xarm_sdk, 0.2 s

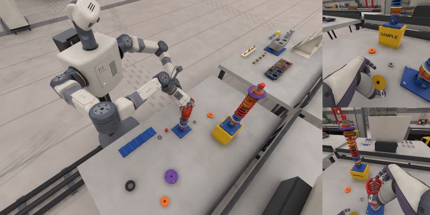R 611 98 337, 25 54 -81, 91 -42 0, 35, tips 16 13 125, 15 80 126, 6 45 63, -11 43 56, -22 42 51. L 572 259 51, 29 -50 -82, -87 -50 0, 48, tips 15 -4 124, 15 -90 126, 6 -44 74, -10 -40 66, -21 -39 59. Base. Camera 721 -455 987, -28 54 -80, 87 49 3
right.set_servo_cartesian([610.6, 98.2, 336.9, -180.0, -36.3, 64.9])
right.set_gripper_position(310)
right.move_thumb(15.8, 12.8, 124.6)
right.move_index(15.1, 80.4, 125.5)
right.move_middle(6.4, 45.3, 62.8)
right.move_ring(-10.5, 42.6, 55.9)
right.move_little(-22.1, 41.7, 50.6)
left.set_servo_cartesian([571.9, 259.0, 51.0, -179.9, -35.0, -60.1])
left.set_gripper_position(428)
left.move_thumb(15.0, -3.6, 124.4)
left.move_index(15.0, -90.0, 125.6)
left.move_middle(6.5, -43.8, 73.8)
left.move_ring(-10.0, -40.3, 65.9)
left.move_little(-21.4, -39.2, 59.2)
base.move(0.0, 0.0, 0.0)

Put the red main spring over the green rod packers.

right.set_servo_cartesian([609.9, 97.5, 308.9, -180.0, -36.3, 64.9])
right.set_gripper_position(174)
right.move_thumb(17.4, 25.6, 123.4)
right.move_index(16.2, 67.7, 124.3)
right.move_middle(6.4, 44.6, 62.7)
right.move_ring(-10.8, 42.8, 55.6)
right.move_little(-21.7, 41.7, 50.6)
left.set_servo_cartesian([571.6, 259.0, 51.4, -179.8, -35.1, -60.1])
left.set_gripper_position(432)
left.move_thumb(15.3, -3.0, 124.4)
left.move_index(15.0, -90.6, 125.5)
left.move_middle(6.5, -43.9, 73.4)
left.move_ring(-10.1, -40.6, 65.6)
left.move_little(-21.2, -39.7, 58.9)
